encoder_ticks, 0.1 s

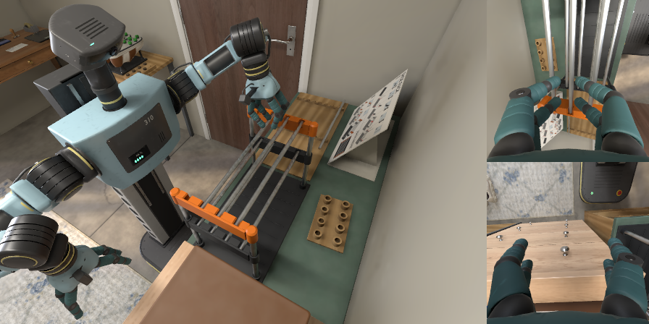R joints 139 96 -113 135 -74 111 133, 302 -341 254, 0 0 -100, 0 100 0, 112, tips 19 -66 131, 19 66 131, -19 66 131, -19 -66 131. L joints 124 50 -87 105 106 -104 59, 447 200 390, 26 2 -97, -96 -4 -26, 20, tips 18 18 131, 19 -18 131, -19 -18 131, -19 18 131. Torso joints 619. Base. Camera 707 -274 835, -41 52 -75, 83 55 -7
3634,3144,758,3585,1202,3316,3560,112,19,-66,131,19,66,131,-19,66,131,-19,-66,131,3462,2620,1056,3242,3257,860,2724,20,18,18,131,19,-18,131,-19,-18,131,-19,18,131,619,0,0,2048

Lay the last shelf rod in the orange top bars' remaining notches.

3634,3142,759,3585,1202,3316,3561,112,19,-66,131,19,66,131,-19,66,131,-19,-66,131,3452,2734,1037,3239,3214,853,2601,20,18,19,131,19,-18,131,-19,-18,131,-19,18,131,619,0,0,2048
